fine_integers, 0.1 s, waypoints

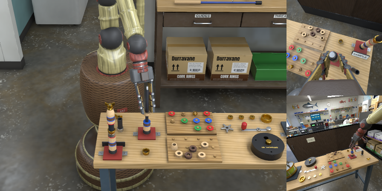R 600 -4 149, 45 0 -89, 0 -100 0, 30. Base. Camera 1798 -462 1153, -76 28 -59, 34 94 0
60005,-424,14883,-30569,9,-7212,2973,0,0,0

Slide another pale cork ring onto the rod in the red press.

60005,-424,12383,-30555,0,-7231,2144,-21,66,2
